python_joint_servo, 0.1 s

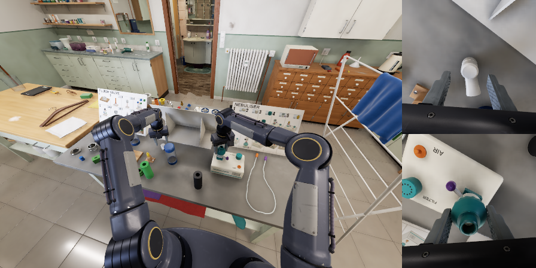R joints -12 59 33 65 -46 79 -162, 542 33 139, 0 -1 -100, -54 84 -1, 50. L joints 23 49 6 61 -26 66 19, 578 421 62, 0 0 -100, 48 -88 0, 54. Torso joints 469. Base. Head 14 43. Camera 54 22 708, 71 18 -68, 25 -97 0
right.servo_j([-0.218, 1.033, 0.575, 1.139, -0.803, 1.382, -2.829])
right.gripper.move(0.050)
left.servo_j([0.402, 0.854, 0.103, 1.057, -0.449, 1.150, 0.331])
left.gripper.move(0.054)
torso.move(0.469)
base.move(0.000, 0.000, 0.000)
head.move(0.249, 0.751)

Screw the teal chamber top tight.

right.servo_j([-0.238, 1.024, 0.528, 1.140, -0.765, 1.365, -2.585])
right.gripper.move(0.040)
